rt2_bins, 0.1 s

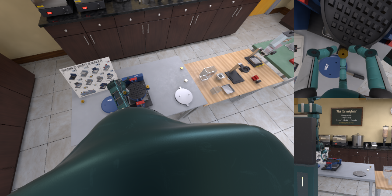R 551 47 133, 0 -14 -99, -99 11 -2, 35, tips 0 -26 152, 23 13 152, -22 13 152. Base. Camera 89 -18 905, 41 -13 -90, -30 -95 0

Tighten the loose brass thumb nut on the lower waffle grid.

0 128 128 128 128 128 128 194 128 128 128 128 128 128 128 128 128 128 128 128
